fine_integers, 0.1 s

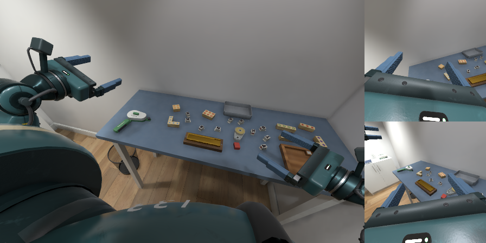R 426 -99 1081, 47 87 -14, 88 -46 12, 110. L 364 443 1221, 99 6 -14, 0 -90 -43, 110. Base. Camera 103 36 1399, 65 32 -69, 44 -90 0
42649,-9866,108129,-16566,-11247,-15446,11000,36435,44251,122097,-21103,4163,-17979,11000,0,0,0

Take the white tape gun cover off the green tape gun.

42643,-9874,108164,-16566,-11251,-15447,11000,36432,44252,122144,-21097,4162,-17982,11000,15,10,22
